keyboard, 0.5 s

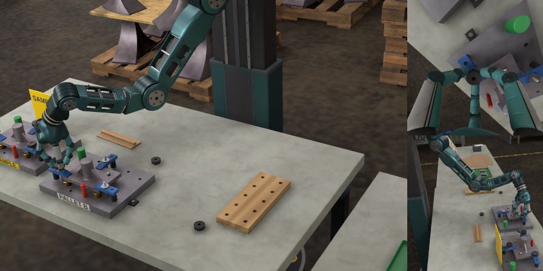R -515 992 1520, 0 100 0, 99 0 -17, 29, tips 0 -24 153, 18 10 153, -21 12 153. Base. Camera 1080, -4 52 85, 100 8 0

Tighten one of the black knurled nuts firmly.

> a1 e60 x18 thumb 0 13 -5 index -14 -9 -8 middle 16 -10 -9
